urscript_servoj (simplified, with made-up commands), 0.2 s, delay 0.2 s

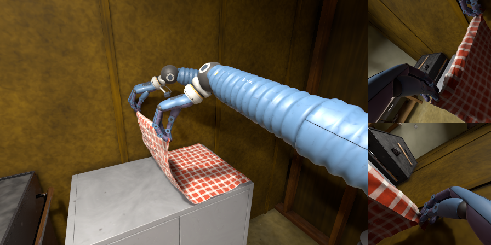R joints -44 134 58 57 100 -42 -6, 1008 -602 1204, 37 -24 -90, 92 23 32, 0, tips 15 33 144, 24 47 143, 7 48 143, -11 41 138. L joints 128 -1 -93 67 73 -79 69, 841 -254 1204, 21 0 -98, -98 4 -21, 0, tips 14 -33 144, 24 -46 142, 6 -46 143, -10 -42 138. Torso joints 232. Camera 796 334 1455, -2 -94 -33, -100 2 -1
right: servoj([-0.7755, 2.3439, 1.0042, 0.9959, 1.7499, -0.7400, -0.1115])
right: rq_move(255)
right: set_thumb([0.015, 0.033, 0.144])
right: set_index([0.024, 0.047, 0.143])
right: set_middle([0.007, 0.048, 0.143])
right: set_ring([-0.011, 0.041, 0.138])
left: servoj([2.2265, -0.0186, -1.6198, 1.1709, 1.2658, -1.3738, 1.2002])
left: rq_move(255)
left: set_thumb([0.014, -0.033, 0.144])
left: set_index([0.024, -0.046, 0.142])
left: set_middle([0.006, -0.046, 0.143])
left: set_ring([-0.010, -0.042, 0.138])
set_torso([0.232])

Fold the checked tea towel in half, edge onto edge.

right: servoj([-0.7303, 2.2580, 0.9472, 1.1280, 1.7225, -0.8266, -0.1055])
right: set_thumb([0.016, 0.047, 0.143])
right: set_index([0.021, 0.039, 0.139])
right: set_middle([0.006, 0.042, 0.140])
right: set_ring([-0.011, 0.042, 0.138])
left: servoj([2.2049, -0.0494, -1.6166, 1.2481, 1.3068, -1.4696, 1.3427])
left: rq_move(254)
left: set_thumb([0.016, -0.047, 0.143])
left: set_index([0.021, -0.038, 0.139])
left: set_middle([0.006, -0.041, 0.140])
